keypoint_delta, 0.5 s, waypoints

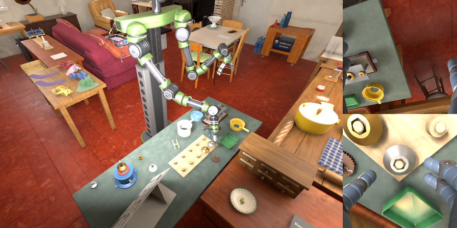R 277 1036 882, 0 100 0, -7 0 100, 62, tips 0 -40 146, 12 39 147, -12 39 147. L 478 808 1499, 0 100 0, 92 0 40, 126, tips 0 75 145, 12 -74 147, -12 -74 147. Base. Camera 1875, -2 66 75, 100 3 0

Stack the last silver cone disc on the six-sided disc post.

R501545499500499495499499504t500500500i500500500m500500500 L500500500 B500500500
